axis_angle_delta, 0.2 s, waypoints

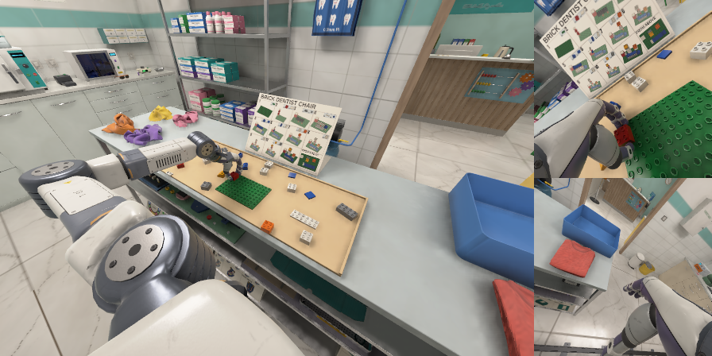R 351 -486 308, 0 0 -100, 100 0 0, 96, tips 15 -12 123, 21 106 124, 4 106 125, -13 107 122, -28 104 102. L 373 634 35, 3 -1 -100, -94 -33 -3, 32, tips 15 -25 123, 23 -72 125, 6 -73 125, -10 -43 56, -22 -42 51. Base. Head 52 39. Camera 103 67 517, 48 61 -63, 78 -62 0

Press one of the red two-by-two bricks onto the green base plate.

right position: 0.0 0.0 0.0
left position: -0.1 0.0 0.3; gripper: 4.5; thumb: 0.0 0.8 0.1; index: 0.0 -0.5 0.0; middle: 0.0 -0.5 0.0; ring: 0.0 0.2 0.6; little: 0.0 0.2 0.4
base: 0.0 0.0 0.0
